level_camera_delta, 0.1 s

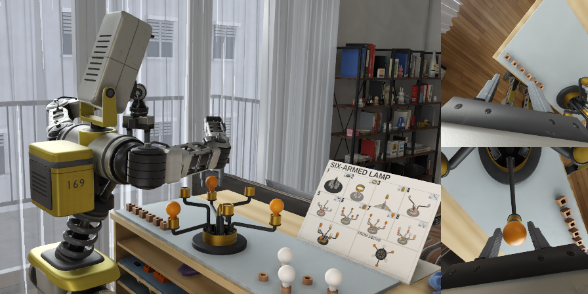R -18 444 1665, 1 100 -3, -95 0 -32, 54. L -300 345 1786, 0 100 0, 93 0 -38, 60. Base. Camera 613, 1 18 98, 100 -3 0

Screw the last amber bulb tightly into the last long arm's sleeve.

R500500500500477500500 B500500500
